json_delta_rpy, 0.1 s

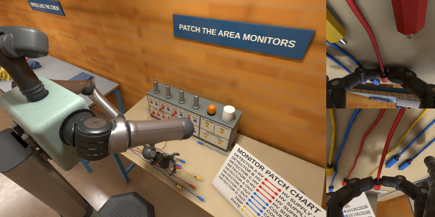R 388 -296 52, 39 -43 -82, 82 57 10, 8, tips 0 -18 130, 23 77 145, 0 7 133, -23 78 145. L 398 263 4, 28 50 -82, -93 37 -9, 9, tips 0 19 128, 23 -102 130, 0 -7 130, -23 -94 137. Base. Camera -61 -646 1071, 56 48 -68, 59 -80 -9

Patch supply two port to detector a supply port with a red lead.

{"right": {"position": {"x": 1.8, "y": 7.2, "z": 3.9}, "rotation": {"roll": -0.2, "pitch": 0.5, "yaw": 1.8}, "grip": 0.00}, "left": {"grip": 0.00, "thumb": {"thumb_x": 0.0, "thumb_y": -2.0, "thumb_z": -0.8}, "middle": {"middle_x": 0.0, "middle_y": 1.1, "middle_z": -0.1}}}
